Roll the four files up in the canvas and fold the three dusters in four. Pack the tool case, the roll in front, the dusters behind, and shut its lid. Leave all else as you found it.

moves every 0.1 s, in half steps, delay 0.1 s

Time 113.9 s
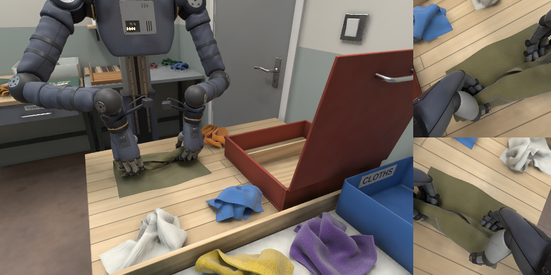C527 R443611429498581559535556425068t515505625i521588625m504588625r488590621l473590609e357558444 L475617446457583534464449578012t515470624i521441625m504443625r488439622l472447609e513572526

R498488504482500491500 L496506507480500492500
R498486504481500490500 L496506507480500492500
R498488504480500492500 L496506507480500492500
R498488504480500492500 L498506508481500490500
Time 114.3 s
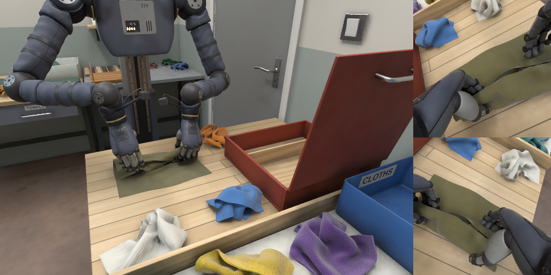C527 R443608429505589545539540417070t515504624i521589626m504589625r488590621l473592608e352557447 L475618446464591519460466585014t515472625i521441625m504443625r488439622l472447609e513574533

R498490504484500492500 L499508506484500492500
R499494502489500494500 L497510505489500494500
R500498500 L498510504495500497500
hold
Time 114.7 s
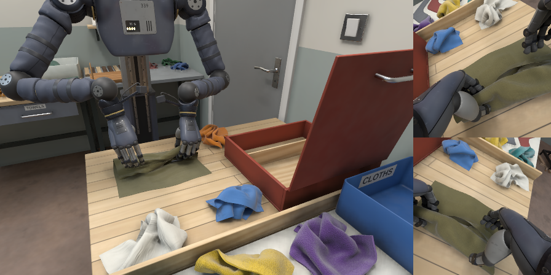C527 R443606430509592537541531414070t515504624i521589626m504589625r488590621l473592608e349558448 L475618447468594511459476588014t515472625i521441625m504443626r488439622l472447609e513574537

R501500498500500500500
hold
hold
hold
